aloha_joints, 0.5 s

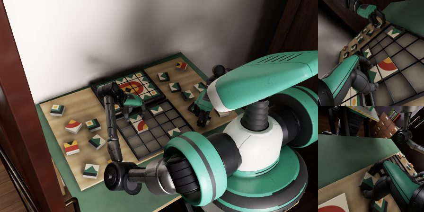R joints 44 49 -40 110 95 -92 -75, 387 -144 28, 0 1 -100, -53 85 1, 57, tips 15 11 124, 24 82 125, 6 83 125, -10 40 66, -21 39 59. L joints 48 23 -23 85 70 -94 -61, 539 122 32, 1 -2 -100, -1 100 -2, 45, tips 15 -16 124, 24 -75 125, 7 -75 125, -10 -43 56, -22 -42 51. Torso joints 183. Base. Camera -258 570 1070, 56 -40 -72, -52 -85 7
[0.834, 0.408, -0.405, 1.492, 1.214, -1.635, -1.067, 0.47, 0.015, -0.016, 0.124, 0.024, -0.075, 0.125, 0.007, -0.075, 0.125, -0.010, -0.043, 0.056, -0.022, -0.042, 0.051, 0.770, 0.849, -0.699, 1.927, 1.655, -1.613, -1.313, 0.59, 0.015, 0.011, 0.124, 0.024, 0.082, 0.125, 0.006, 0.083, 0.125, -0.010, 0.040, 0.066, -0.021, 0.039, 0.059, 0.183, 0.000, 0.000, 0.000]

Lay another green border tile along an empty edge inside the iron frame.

[0.834, 0.408, -0.404, 1.493, 1.214, -1.635, -1.066, 0.52, 0.015, -0.013, 0.124, 0.024, -0.078, 0.125, 0.007, -0.078, 0.126, -0.010, -0.043, 0.056, -0.021, -0.041, 0.051, 0.770, 0.849, -0.699, 1.928, 1.655, -1.613, -1.312, 0.45, 0.015, 0.013, 0.124, 0.024, 0.073, 0.125, 0.006, 0.073, 0.125, -0.010, 0.040, 0.065, -0.021, 0.039, 0.059, 0.183, 0.000, 0.000, 0.000]
